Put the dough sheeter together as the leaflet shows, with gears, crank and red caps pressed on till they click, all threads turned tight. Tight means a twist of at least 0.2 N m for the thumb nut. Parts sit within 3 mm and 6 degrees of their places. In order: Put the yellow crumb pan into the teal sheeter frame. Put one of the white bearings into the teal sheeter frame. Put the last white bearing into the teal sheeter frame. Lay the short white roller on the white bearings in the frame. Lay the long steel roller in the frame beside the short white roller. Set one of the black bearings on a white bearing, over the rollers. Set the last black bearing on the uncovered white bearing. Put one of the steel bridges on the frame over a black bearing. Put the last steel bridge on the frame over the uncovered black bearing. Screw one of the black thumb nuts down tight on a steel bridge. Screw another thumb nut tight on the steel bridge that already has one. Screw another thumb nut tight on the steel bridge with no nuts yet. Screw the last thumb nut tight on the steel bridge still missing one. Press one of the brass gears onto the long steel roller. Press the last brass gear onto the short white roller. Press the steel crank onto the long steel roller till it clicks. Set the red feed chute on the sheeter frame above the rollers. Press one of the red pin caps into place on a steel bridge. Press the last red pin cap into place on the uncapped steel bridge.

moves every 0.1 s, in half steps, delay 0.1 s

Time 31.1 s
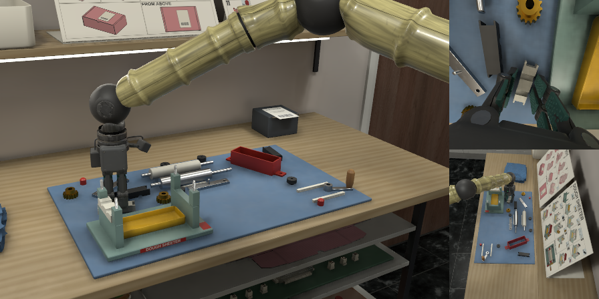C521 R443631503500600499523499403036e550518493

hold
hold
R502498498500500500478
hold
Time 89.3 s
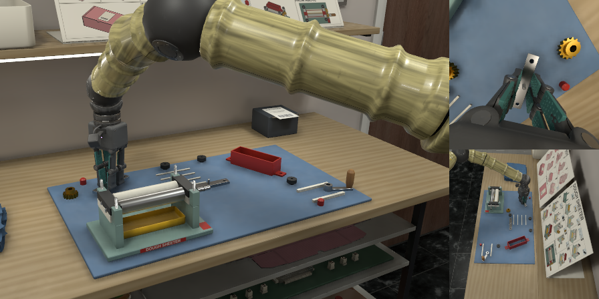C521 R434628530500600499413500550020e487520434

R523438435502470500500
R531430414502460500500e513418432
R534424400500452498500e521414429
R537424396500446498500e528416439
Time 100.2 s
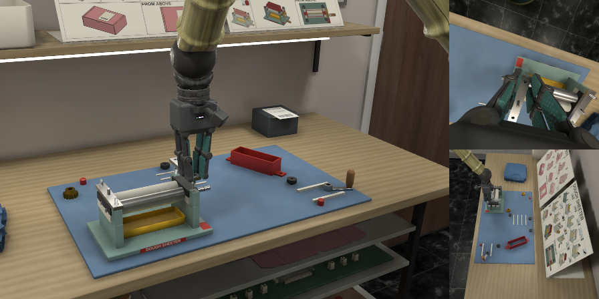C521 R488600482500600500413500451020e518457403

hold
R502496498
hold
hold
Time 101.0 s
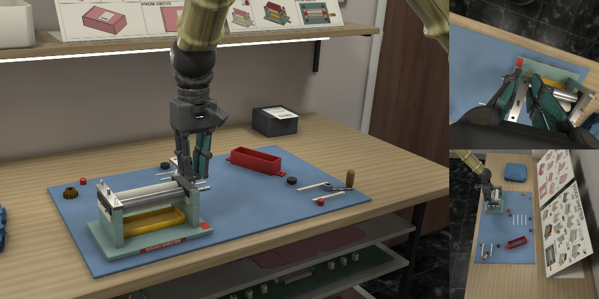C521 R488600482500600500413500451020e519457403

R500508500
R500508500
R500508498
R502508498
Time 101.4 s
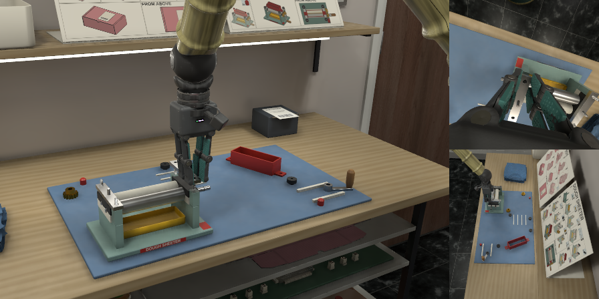C521 R488602482500600500413500451020e518457404

R502506498
R500506500
R500508500
R500510500
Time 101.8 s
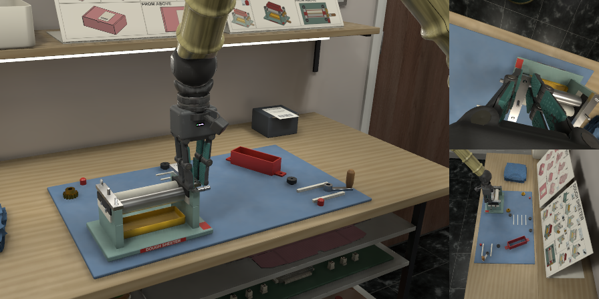C521 R488604482500600500413500451020e517458405

R502508498
R502508498
R500506498
R500506500
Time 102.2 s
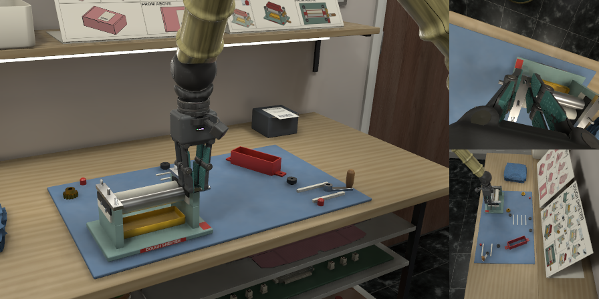C521 R488606482500600500413500451020e517459406

hold
R502500498500500500510
hold
hold
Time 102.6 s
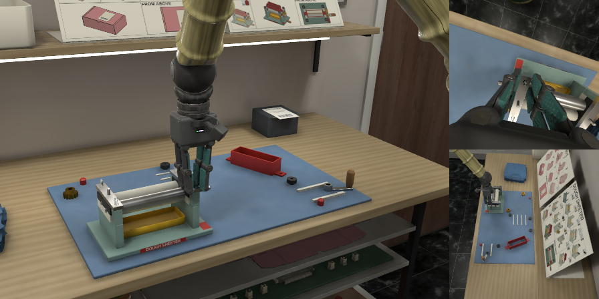C521 R488607482500600499413500451028e516459407

R500498500
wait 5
R500500500
R500502500
hold
hold
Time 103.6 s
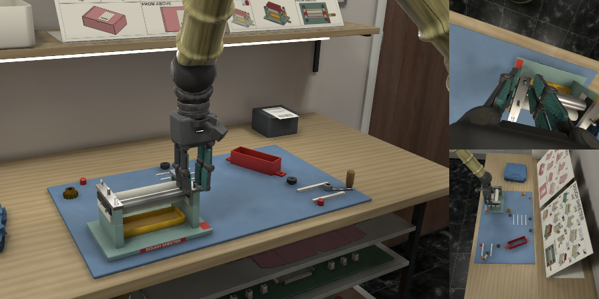C521 R488607482500600500413500451030e516459407

hold
R500476500
R502456502
R513452509500498500500e516482482
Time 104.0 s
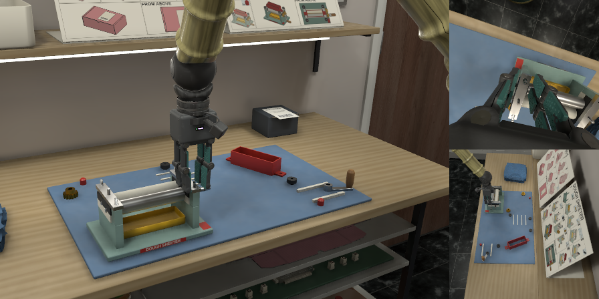C521 R487604482500600500413500451030e517459406

R524462520500496498503e516486498
R536482534498494498500e517488524
R547500547498494500507
R560514558500492500500
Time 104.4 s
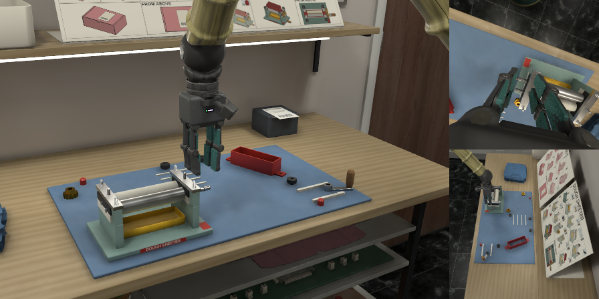C521 R493598488500600499415500448036e521455407

R569522567502490500505
R574526571502488500500
R574528571500488500504
R572528571500488500500e530506589
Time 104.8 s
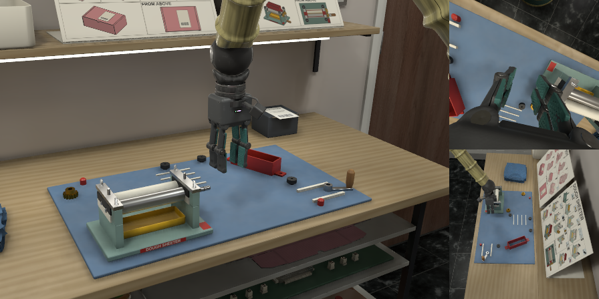C521 R506602500500600499418500442042e526454424

R572528571502486500505e529510585
R572528571502486500500e533510585
R574528571502486500500
R574528571502488500500
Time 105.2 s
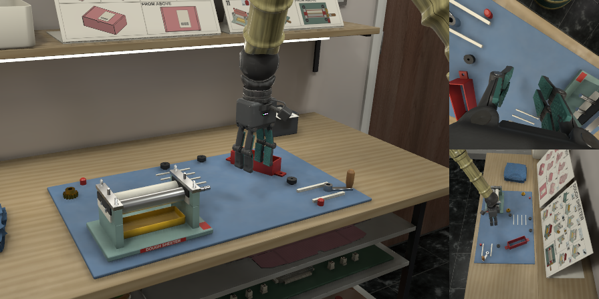C521 R523609518500600499425499434051e533455444

R572528571502488500500
R572528571502488500500
R572530569500490500503e536528573
R565532562500490500500e514536559
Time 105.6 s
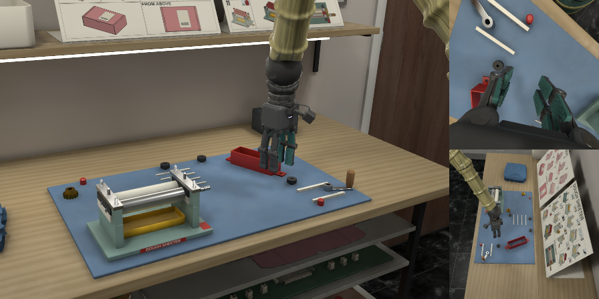C521 R539616533499600499432499427051e543459463

R554534551502492500500e505536548
R534532535
R520530518502498498500e495526527
R509516505e489516511
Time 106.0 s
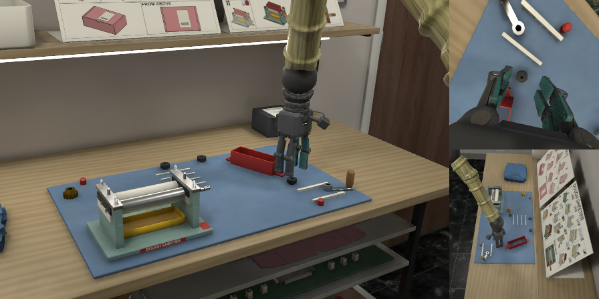C521 R548623543499600499435499424054e546466474

Re492508503
hold
hold
hold
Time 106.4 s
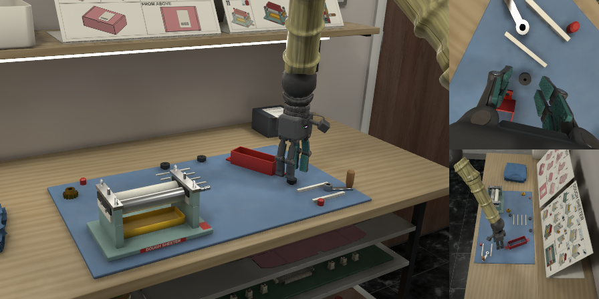C521 R549626544500600499435500424055e545467475

hold
R501496494
R501496494
hold
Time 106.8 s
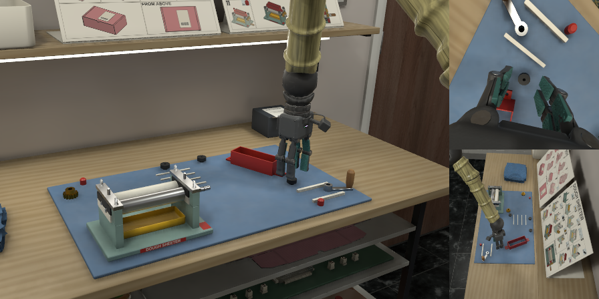C521 R549625544500600500435500424054e546466474

hold
R500502500
hold
R500506502500500500486
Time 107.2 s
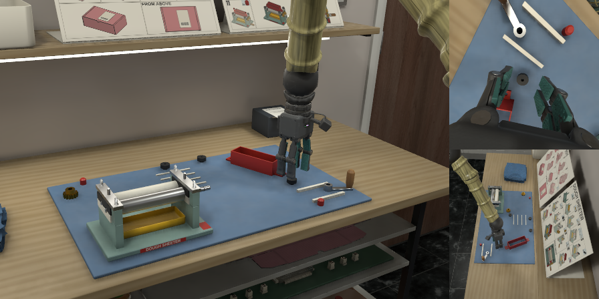C521 R549624543500600500435500424054e545466474

R500518504
R500528502
R500526500
R500520496
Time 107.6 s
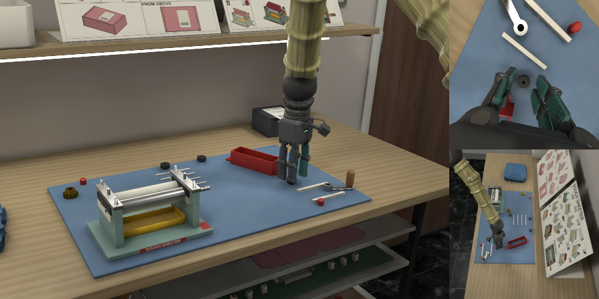C521 R549629543500600500435500424040e545469477

R502512496
R502504496
hold
hold
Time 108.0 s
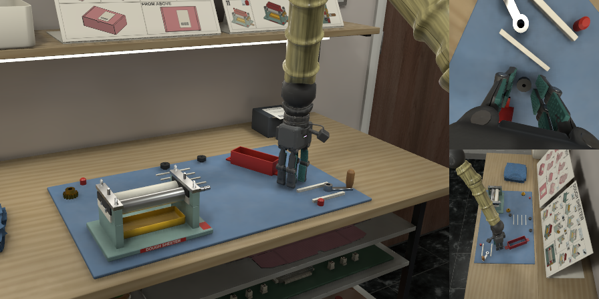C521 R549632544500600500435500424040e546470479

hold
R502496496500500500475
R502498496
hold
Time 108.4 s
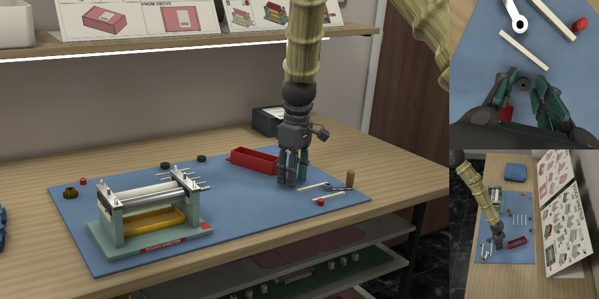C521 R549631543500600500435500424031e546469478

hold
hold
hold
R500502502500500500490
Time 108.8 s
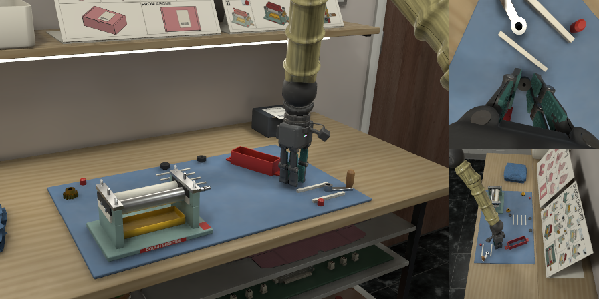C521 R549631543500600500435500424022e546470478

hold
hold
hold
hold
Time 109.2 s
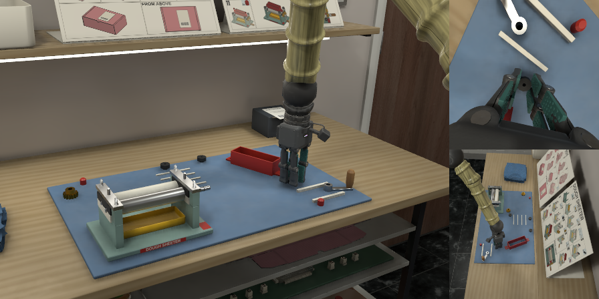C521 R549631543500600500435500424022e545471479

R500498498500498502500
R498484496502494502500
R493468491500490500500
R480460478500476500500
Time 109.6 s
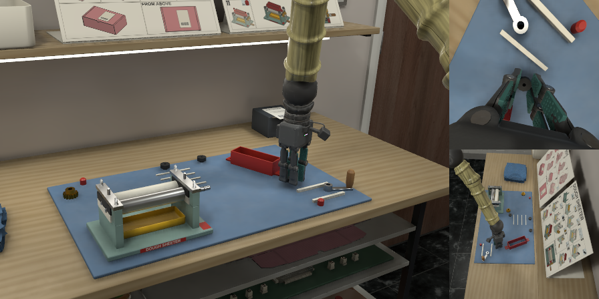C521 R549629543500600500438500422022e547470479

R468460461500460500500e500468462
R452458445500440500500e502462458
R440456430500424500500
R436458426500418500500
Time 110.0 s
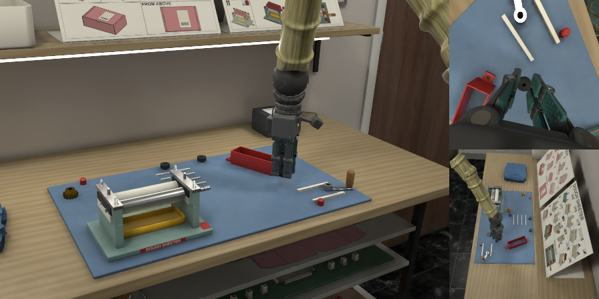C521 R542623537500600499462499408022e547462470

R440464430500416500500
R443466436500416500500e512480479
R444470442498416500500e499484474
R442474446498416500500e504486479
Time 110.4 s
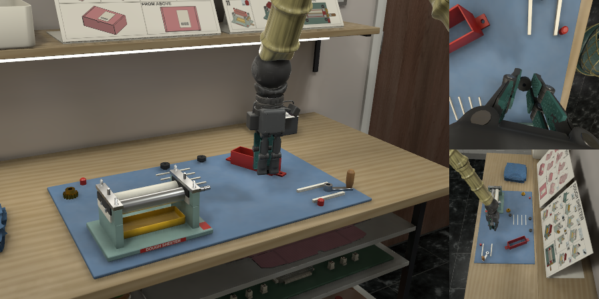C521 R529614522500600500523500403022e551453461

R442478450498416500500e519482488
R445478452498416500500e512480481
R446472447498418502500e509480475
R443468440500418502500e509480473
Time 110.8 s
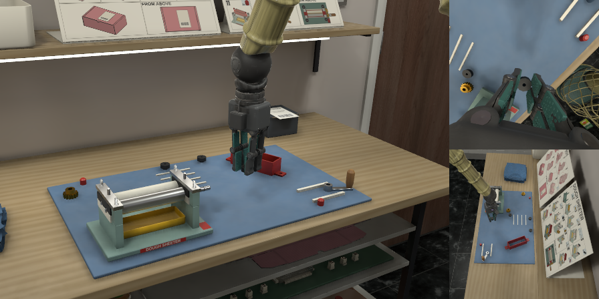C521 R515608509500600500581500441022e552449455

R445466435500416500500e507484473
R445464435500416500500e510486483
R441466438498416500500e520488496
R437470440498418500500e521492504
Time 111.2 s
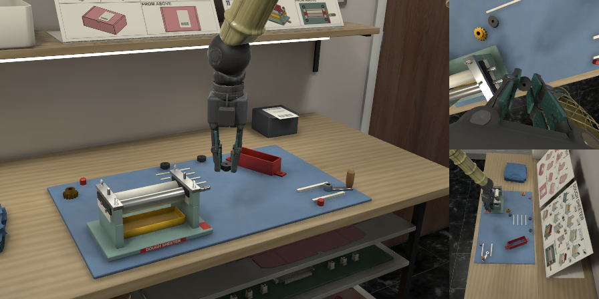C521 R505601497500600500600500492022e554445449

R438476442498424500500e519494506
R446482445498436500500e513498509
R459488452498448502500e505504512
R475506469498466502500e496508515
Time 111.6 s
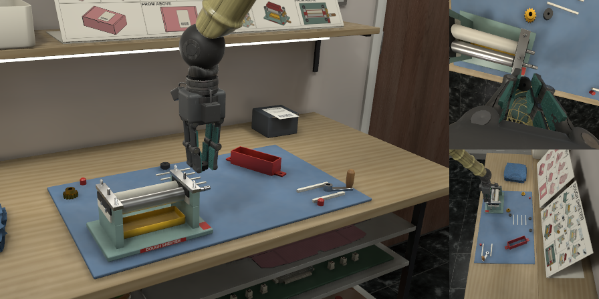C521 R491596483501600500586500550022e557443449

R486522485500482502500e488512515
R496520496500492500500
R500506498
hold
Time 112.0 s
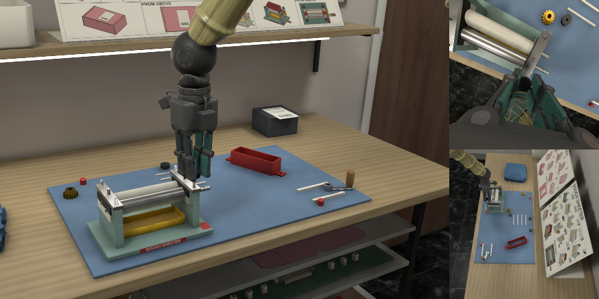C521 R488599481500600499579500561022e555445451

hold
hold
hold
R500500500
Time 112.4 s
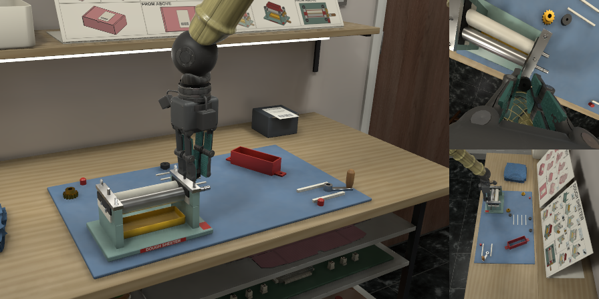C521 R488599480500600500579500561022e555445451

R500502502
R500502504
hold
R500500500
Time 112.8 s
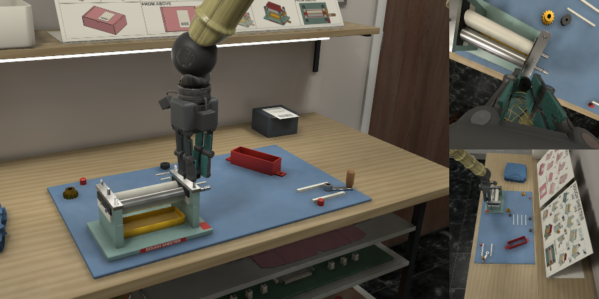C521 R488599481500600499579500561022e555446452

hold
hold
R500500500
R500504500
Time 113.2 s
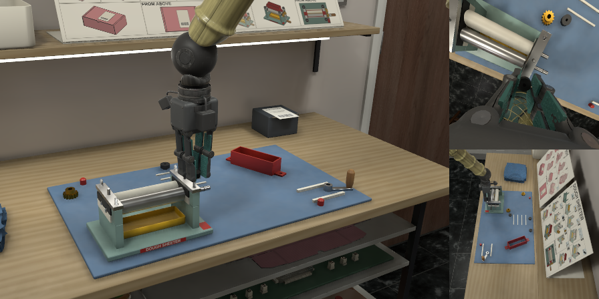C521 R488599481500600500579500561022e555446452

R500506498
R500506498
R500506498
R502508500
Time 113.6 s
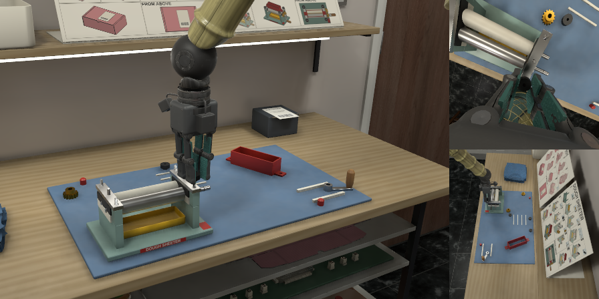C521 R488601481500600499579500561022e554446452

R502512500
R502516500
R500500500
hold
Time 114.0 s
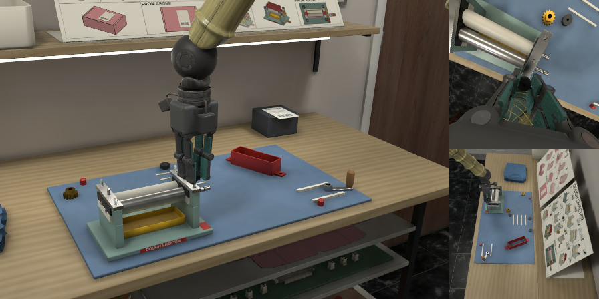C521 R488601481500600500579501561022e554446453

hold
hold
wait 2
R502500498
R504502498
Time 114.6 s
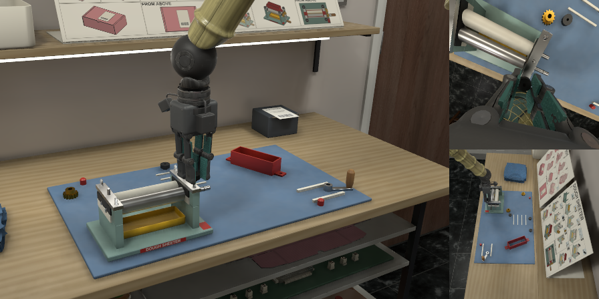C521 R488601481500600499579500561022e554446453

hold
R500500502
hold
R498500500
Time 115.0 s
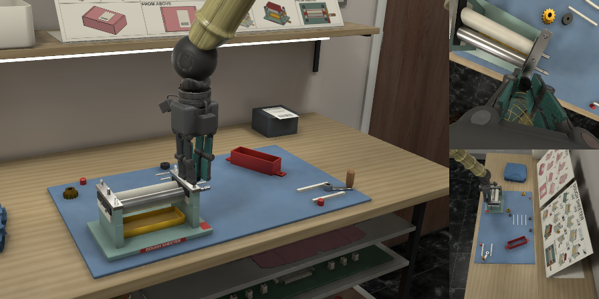C521 R488601481500600499579500561022e554446453

hold
R496498498
R498498498
hold
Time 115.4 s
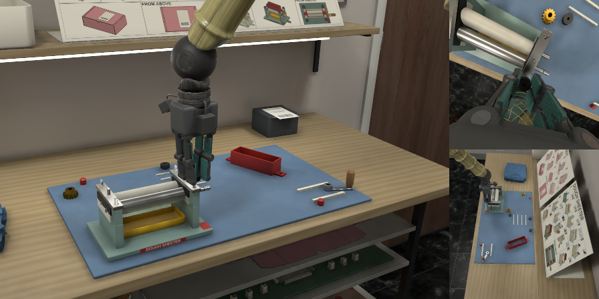C521 R488601481500600499579500561022e554447453

R500500498
R502500498
R502500500
R500500500
R500504500
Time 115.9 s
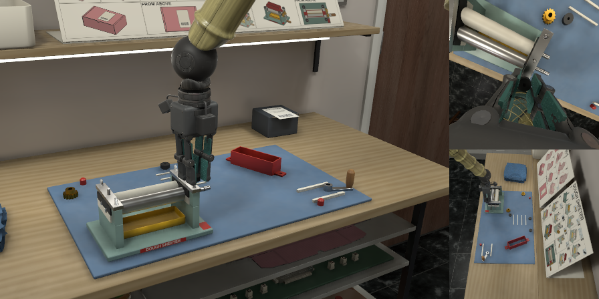C521 R488601481500600500579500561022e554446453

R500508500
R500510500
R500510500
R500508500
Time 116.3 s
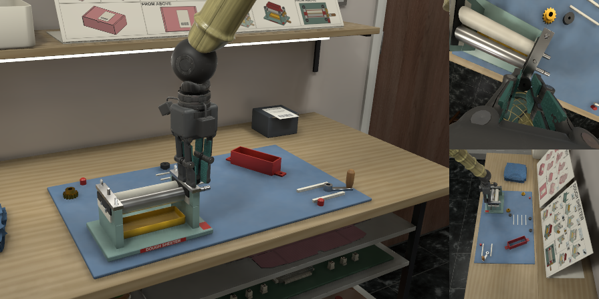C521 R488603481500600499579500561022e553447453

hold
hold
R498502500500546500500
R498502500500592500500e455494438
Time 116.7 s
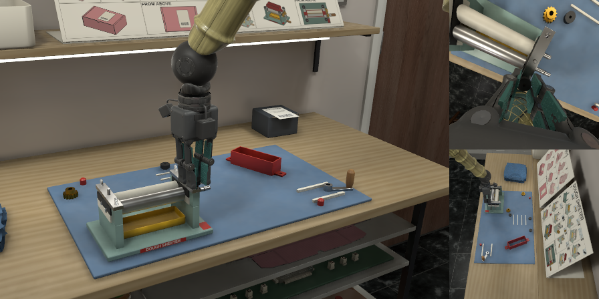C521 R488603481500600499579500561022e552448454

R498502500502612500500
R500502502502614500500
R500502502502614500500e444504424
R500502502502614500500
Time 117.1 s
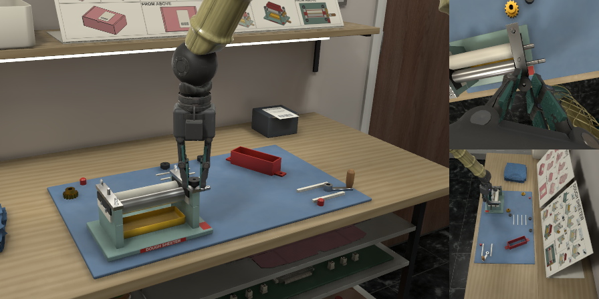C521 R488603481500600499600500492022e543447441

R500502502502614500500e439514418
R500502502502614498500
R500502502502614498500
R500502502502614498500e437532416
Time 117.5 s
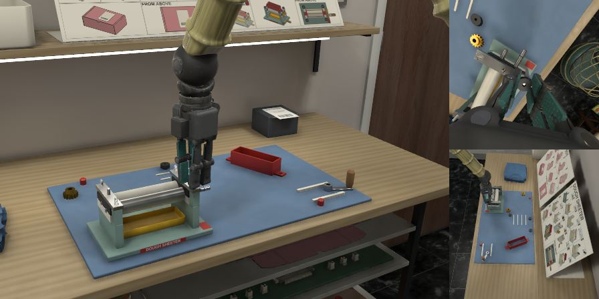C521 R488603481499600499561500421022e532449425

R500502502502614498500
R500502502502614498500e435544414
R500502502502612500500e435550414
R500502500502612500500
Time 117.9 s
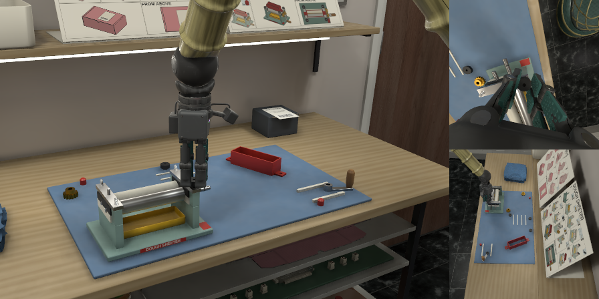C521 R488603481500600499493499400022e520455408

R500502500502614498500e442560424
R500502500500614498500e446564427
R500502500500614498500
R500502500502614498500e453566439
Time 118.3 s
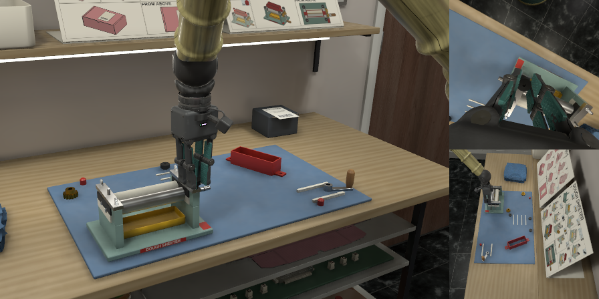C521 R488603481500600499422499437022e509467393

R500502500502614500500e456566444
R500502500502614500500
R500502500502614498500e463566454
R500502500500612498500e466566459
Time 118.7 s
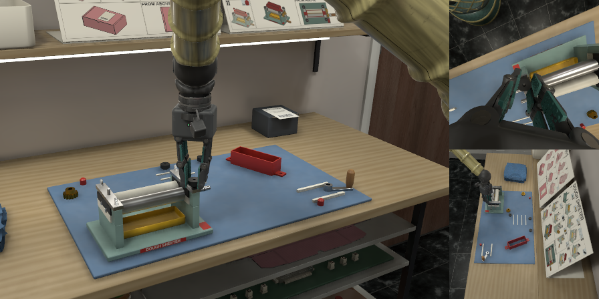C521 R488603481500600499403500526022e501479382

R500502500500610498500
R500502500502610498500e475558469
R500502500502610500500e477556470
R498502500500608500500e479552476
